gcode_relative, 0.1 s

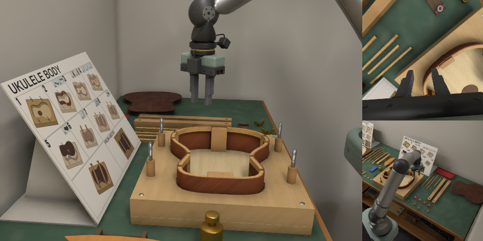R 565 37 150, 0 0 -100, -81 58 0, 35. Base. Camera 545 995 398, 7 -95 -31, -100 -8 1

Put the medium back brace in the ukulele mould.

G91 G1 X10.7 Y-11.9 Z-8.8 A0.1 B0.0 C-8.2 S30.9
